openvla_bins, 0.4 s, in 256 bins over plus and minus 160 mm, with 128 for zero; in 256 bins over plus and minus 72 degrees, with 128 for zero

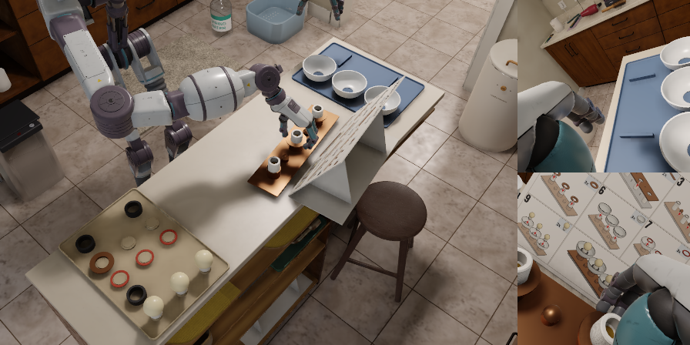R 125 -115 1639, 0 63 78, 87 38 -30, 60, tips 22 17 153, 34 97 154, 9 98 155. L 224 -596 1866, 0 64 77, -99 -10 9, 119, tips 22 14 152, 34 -130 153, 9 -130 155. Camera 1267, 0 -63 -78

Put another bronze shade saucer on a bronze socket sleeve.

128 128 128 128 128 128 142 127 115 129 130 136 129 128 138 130 128 128 128 128 128 128 255 128 128 128 128 128 128 128 128 128
